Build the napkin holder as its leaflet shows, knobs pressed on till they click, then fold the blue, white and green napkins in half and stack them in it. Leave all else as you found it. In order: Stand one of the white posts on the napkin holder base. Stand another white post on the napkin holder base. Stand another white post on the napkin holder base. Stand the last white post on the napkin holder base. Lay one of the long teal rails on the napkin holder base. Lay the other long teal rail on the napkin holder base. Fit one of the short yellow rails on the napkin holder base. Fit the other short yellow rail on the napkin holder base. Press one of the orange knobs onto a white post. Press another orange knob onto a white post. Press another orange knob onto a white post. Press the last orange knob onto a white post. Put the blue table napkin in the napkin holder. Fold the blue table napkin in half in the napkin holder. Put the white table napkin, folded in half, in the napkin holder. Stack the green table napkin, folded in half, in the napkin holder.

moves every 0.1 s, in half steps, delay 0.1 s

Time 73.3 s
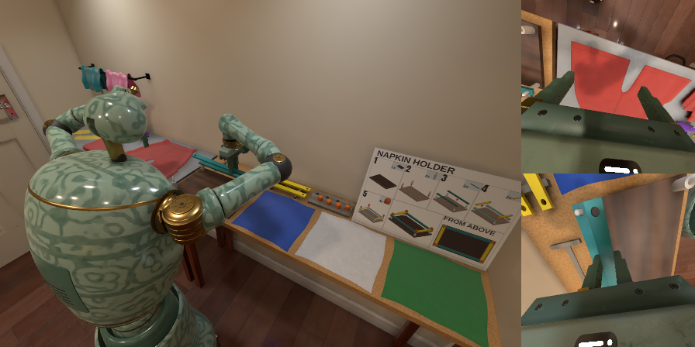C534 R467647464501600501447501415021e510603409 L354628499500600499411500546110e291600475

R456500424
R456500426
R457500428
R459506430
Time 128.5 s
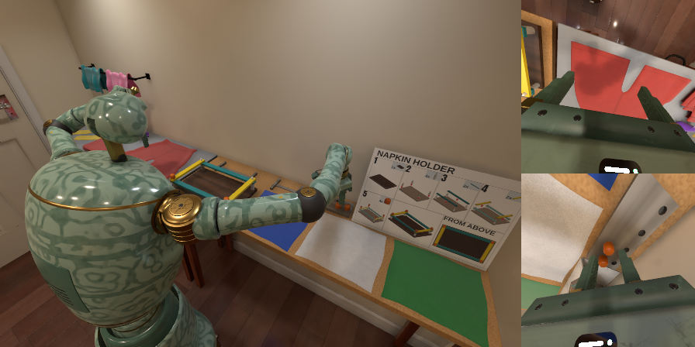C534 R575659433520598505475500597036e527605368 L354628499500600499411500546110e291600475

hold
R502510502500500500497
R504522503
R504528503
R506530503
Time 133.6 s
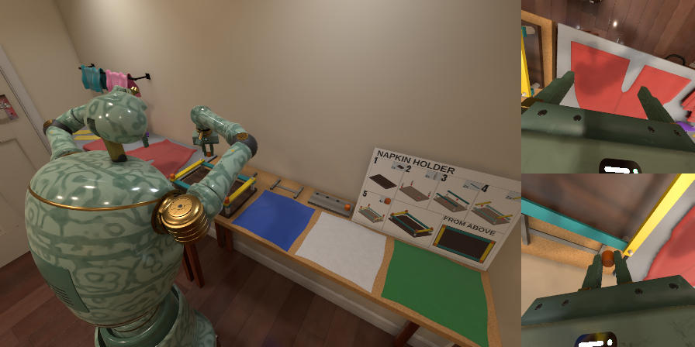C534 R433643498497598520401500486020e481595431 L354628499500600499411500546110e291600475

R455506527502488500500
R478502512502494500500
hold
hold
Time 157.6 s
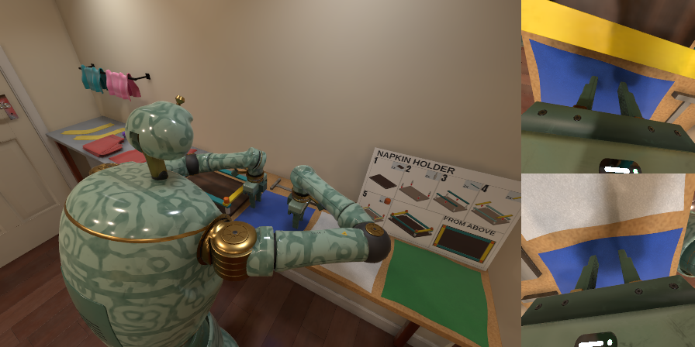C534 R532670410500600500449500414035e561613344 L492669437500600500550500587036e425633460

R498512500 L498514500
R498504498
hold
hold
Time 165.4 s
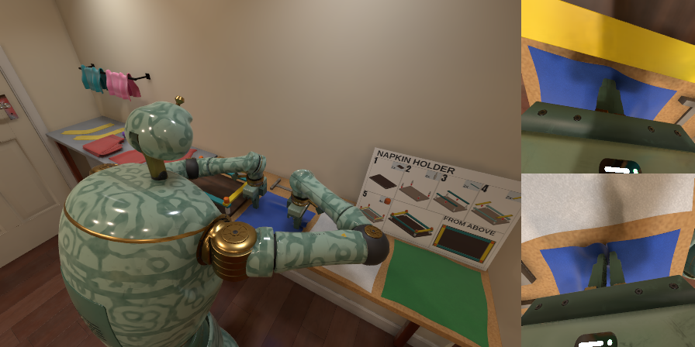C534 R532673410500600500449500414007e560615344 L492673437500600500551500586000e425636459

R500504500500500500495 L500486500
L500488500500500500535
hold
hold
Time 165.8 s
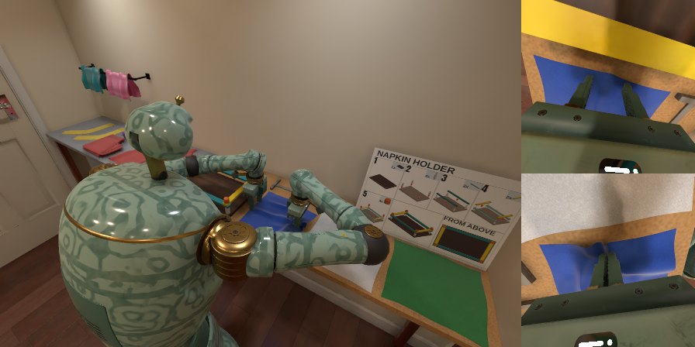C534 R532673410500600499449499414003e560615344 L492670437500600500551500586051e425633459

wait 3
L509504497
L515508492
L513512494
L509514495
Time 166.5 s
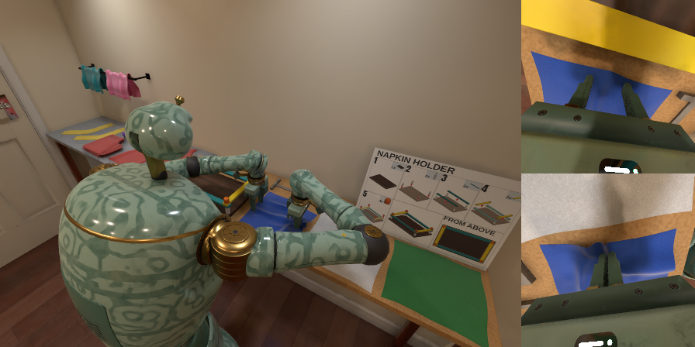C534 R532673410500600499449500414003e560615344 L494671437500600500551500586051e426634458

L504510499
L502506500
L500504500500500498497
L500504500500500498504
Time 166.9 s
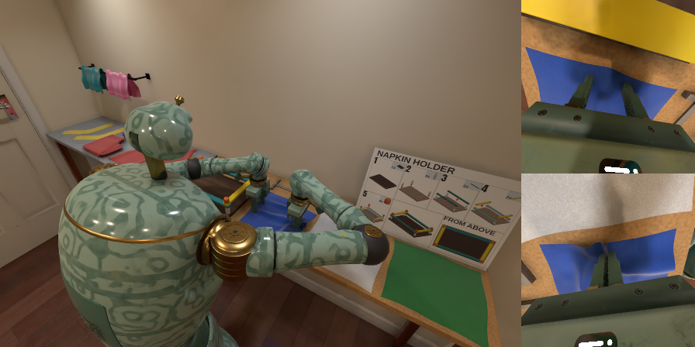C534 R532673410500600499449500414003e560615344 L495673436500600500551500586051e427635457

hold
L502504502500498500497
hold
hold
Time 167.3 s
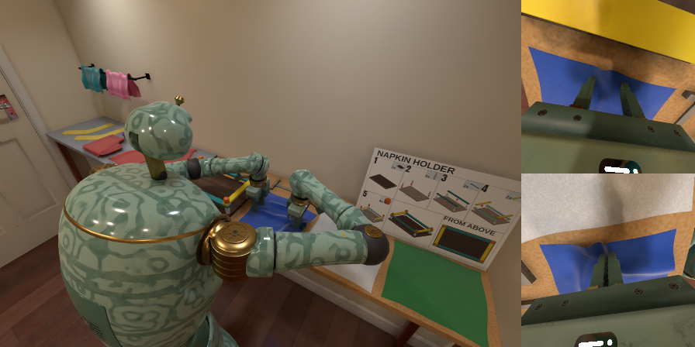C534 R532673410500600500449500414003e560615344 L495673436500600499551501586042e427635457

L500504500502500500496
hold
hold
L500504502500500498495
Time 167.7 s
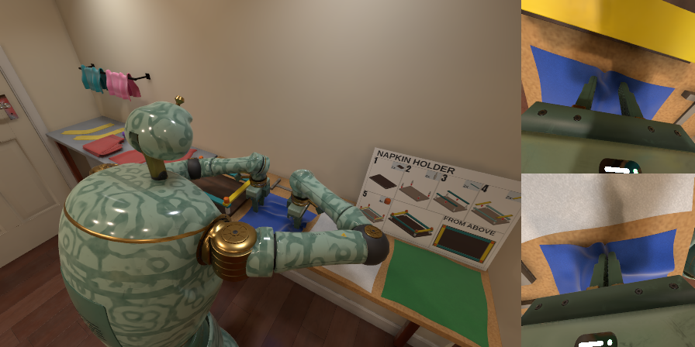C534 R532673410500600499449500414003e560615344 L495673436499600500550500586038e427635457

hold
hold
L500504502500500500496
hold
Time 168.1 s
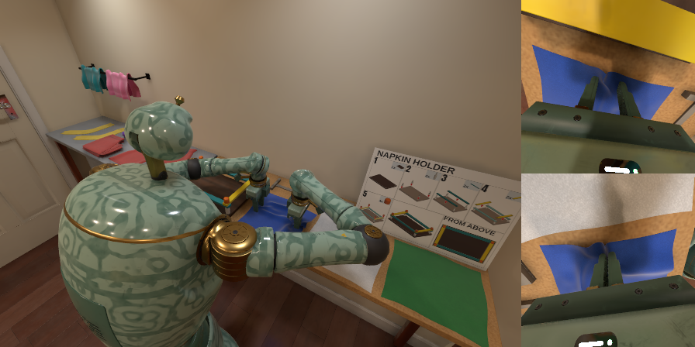C534 R532673410500600500449500414003e560615344 L495673436500600500550500586033e427635457

hold
L500504502502500500496
hold
hold
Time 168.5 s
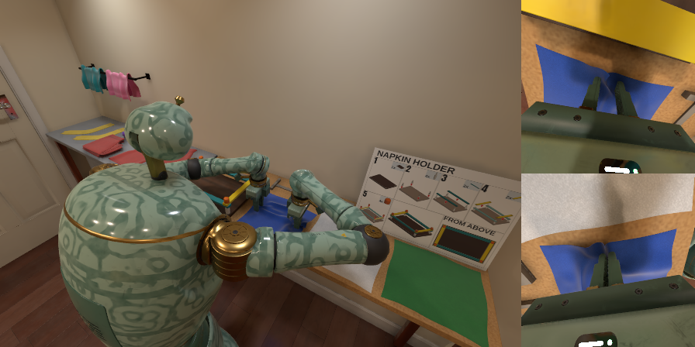C534 R532673410500600500449500414003e560615344 L495673436500600500550500586026e427635457

L500504502500500500495
hold
hold
L500504502500500500496
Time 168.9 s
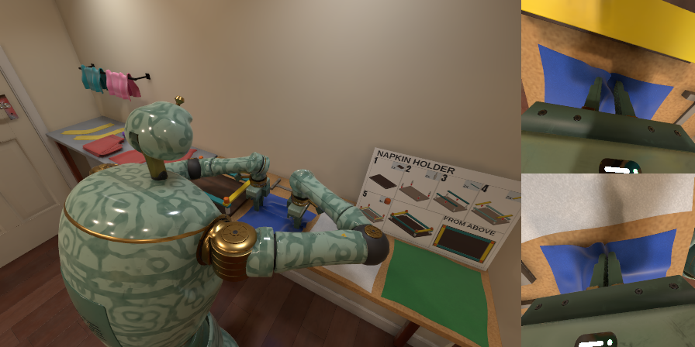C534 R532673410500600500449500414003e560615344 L495673436500600500550500586022e427635457

hold
hold
L500504502502500500495
hold
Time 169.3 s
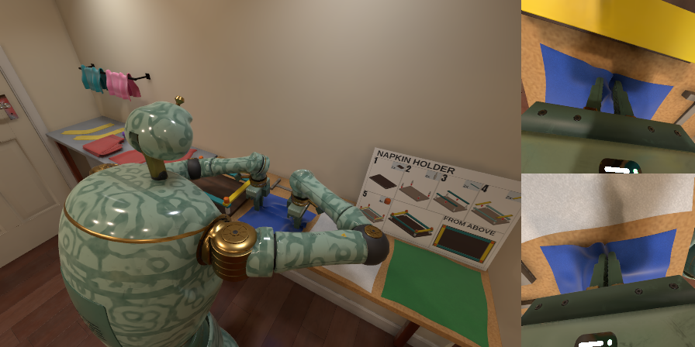C534 R532673410500600500449500414003e560615344 L495673436500600499551501586018e427635457

hold
L500504502500500500496
hold
hold
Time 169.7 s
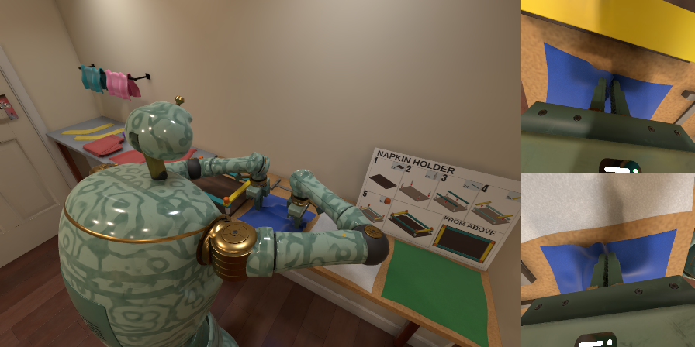C534 R532673410500600500449500414003e560615344 L495673436500600500551500586010e427635457

L498504500500500500497
hold
hold
L500506500500500500495
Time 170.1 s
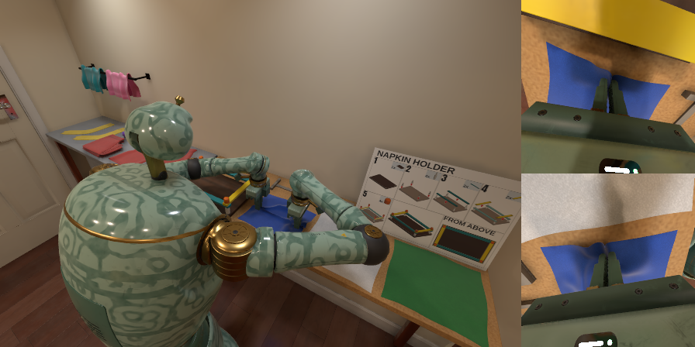C534 R532673410500600499449500414003e560615344 L495673436500600500551500586006e427635457

hold
L500504502
hold
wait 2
R502496500 L498496502
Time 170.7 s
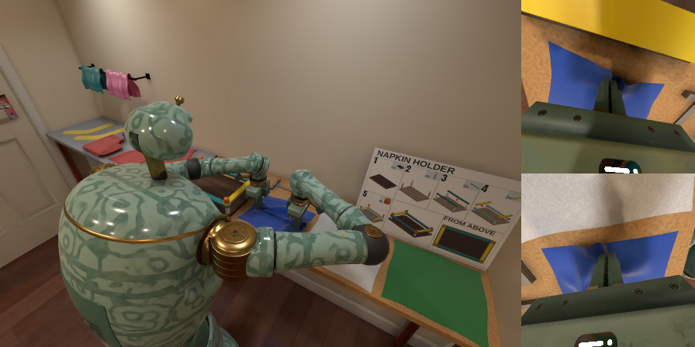C534 R532673410500600500449500414003e560615344 L495673436500600500551500586002e427635457

R502486500 L496486501
R500478500 L496476501e501486504
R498472500 L494470499e501484504
R500468500 L494468499
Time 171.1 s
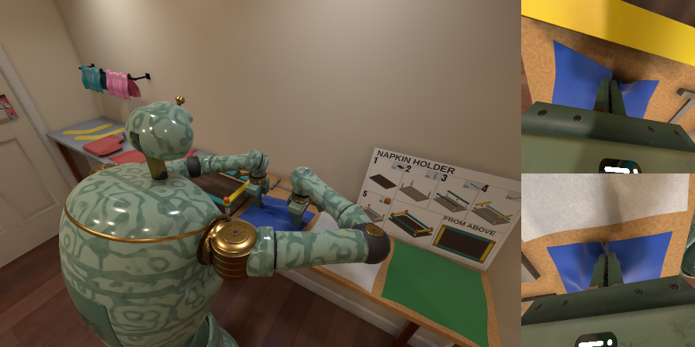C534 R532670410500600500449500414003e561614344 L495669436500600500551500586002e427633458

R500464500 L494466501
R500460500 L494460501
R498458500 L494456501
R498454500 L492454501
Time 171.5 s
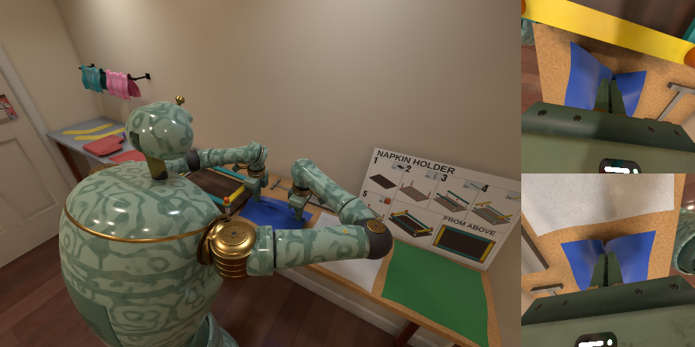C534 R532661410500600500449500414003e561610344 L493661437500600500551500586002e427627460

R500452500 L492452501
R500450498500500500500 L494450501
R500448498 L496448499e504460503
R500448498 L498448500
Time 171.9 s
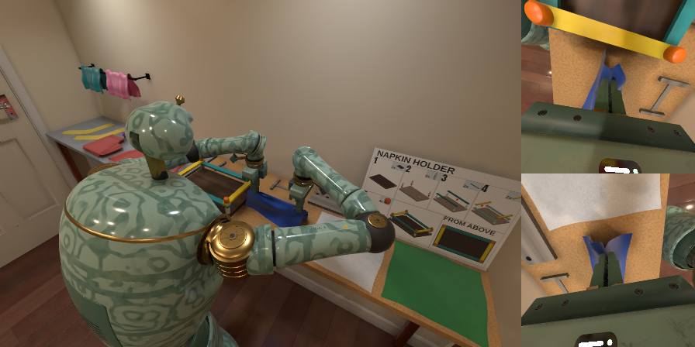C534 R532650411500600500449500414003e560604344 L492650437500600500550500586002e427617462

R500446500 L498448500
R500446500 L498446500e498438500
R500448498 L498448500
R500454498 L498452500
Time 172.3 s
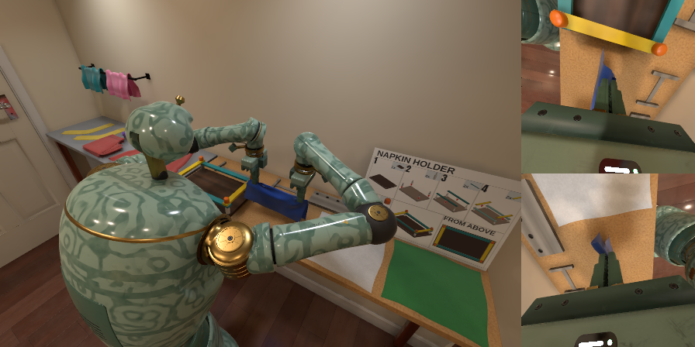C534 R532639411500600500449500414003e560598345 L492638437500600500550500586002e427606462

R500460498 L498460500
R500468498 L498468500
R498476498 L498478500
R500488500 L498488500
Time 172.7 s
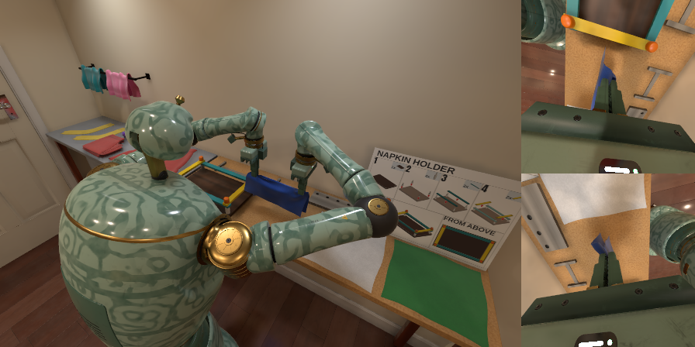C534 R532631411500600500449500414003e558592345 L492630437500600499550500586002e427598462

hold
hold
hold
hold
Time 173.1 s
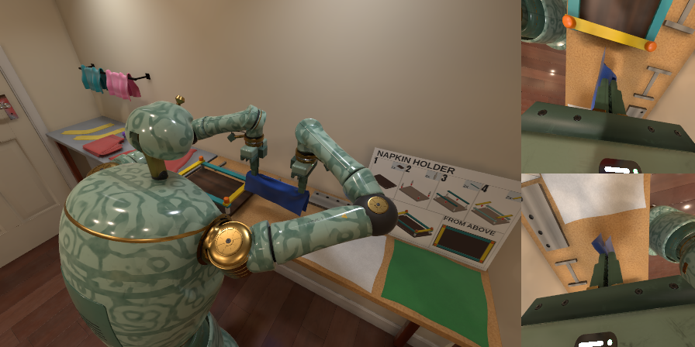C534 R532630411500600500449500414003e558591346 L492629437500600499550500586002e427596461

hold
hold
hold
hold
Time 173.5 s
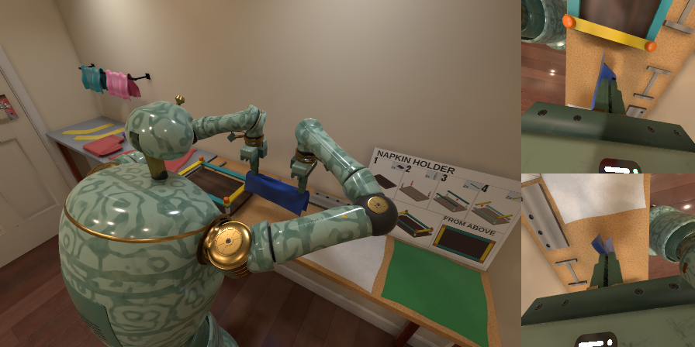C534 R532630411500600500449500414003e558591346 L492629437500600499550500586002e427596461

hold
hold
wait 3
R491486507 L488488508
R481472515 L477478518
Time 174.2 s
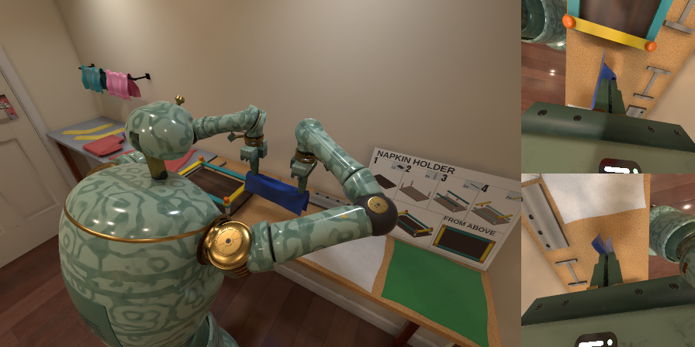C534 R532629411500600500449500414003e558591346 L492629437500600499551500586002e427596461

R469462527 L462470530
R461460538 L453468539e452464522
R454470543 L448478544
R450486546 L445490548502500502500
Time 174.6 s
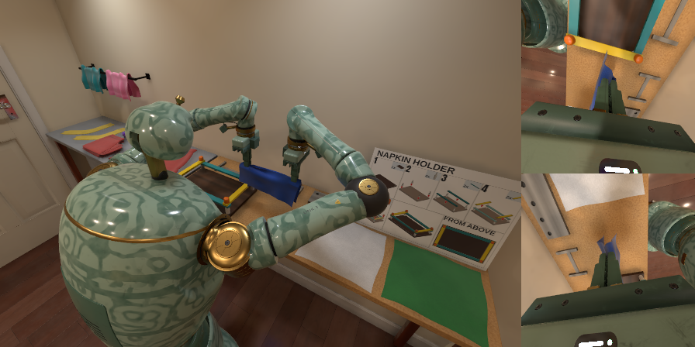C534 R525621418500600500449500414002e555585353 L484623444501600500550500586002e419591465

R449494548 L445496550e441490525
R449496550 L445498550e439490522
R446496554 L442498553
R444498556 L442498555
